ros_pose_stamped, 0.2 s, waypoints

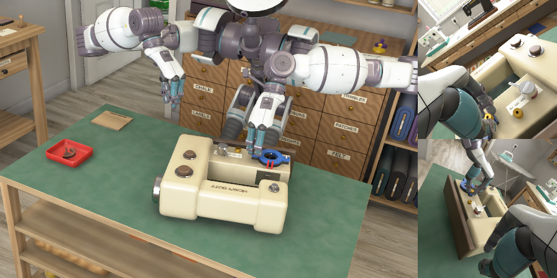R 687 -70 205, 1 0 -100, 46 89 0, 5, tips 22 40 153, 24 77 155, 9 54 93. L 702 232 137, 1 2 -100, -99 -14 -1, 6, tips 22 -42 153, 34 -69 154, 8 -68 155. Base. Camera 1873 537 874, -80 -31 -52, -41 91 8
right_pose: {position: {x: 0.6867, y: -0.0700, z: 0.2049}, orientation: {x: 0.239, y: 0.971, z: -0.001, w: 0.003}}
right_gripper: {position: 0.0051}
right_thumb: {thumb_x: 0.0217, thumb_y: 0.0401, thumb_z: 0.1530}
right_index: {index_x: 0.0235, index_y: 0.0768, index_z: 0.1553}
right_middle: {middle_x: 0.0087, middle_y: 0.0544, middle_z: 0.0928}
left_pose: {position: {x: 0.7019, y: 0.2321, z: 0.1369}, orientation: {x: -0.756, y: 0.655, z: 0.003, w: 0.012}}
left_gripper: {position: 0.0062}
left_thumb: {thumb_x: 0.0223, thumb_y: -0.0416, thumb_z: 0.1529}
left_index: {index_x: 0.0336, index_y: -0.0689, index_z: 0.1545}
left_middle: {middle_x: 0.0083, middle_y: -0.0676, middle_z: 0.1547}
base: {forward: 0.0000, left: 0.0000, turn_left: 0.000}

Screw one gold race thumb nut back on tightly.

right_pose: {position: {x: 0.6869, y: -0.0700, z: 0.2046}, orientation: {x: 0.239, y: 0.971, z: -0.002, w: 0.003}}
right_thumb: {thumb_x: 0.0219, thumb_y: 0.0402, thumb_z: 0.1530}
right_middle: {middle_x: 0.0087, middle_y: 0.0545, middle_z: 0.0923}
left_pose: {position: {x: 0.7020, y: 0.2337, z: 0.1369}, orientation: {x: -0.610, y: 0.793, z: -0.005, w: 0.005}}
left_gripper: {position: 0.0000}
left_thumb: {thumb_x: 0.0230, thumb_y: -0.0578, thumb_z: 0.1481}
left_index: {index_x: 0.0317, index_y: -0.0613, index_z: 0.1515}
left_middle: {middle_x: 0.0079, middle_y: -0.0593, middle_z: 0.1508}
base: {forward: 0.0000, left: 0.0001, turn_left: 0.001}
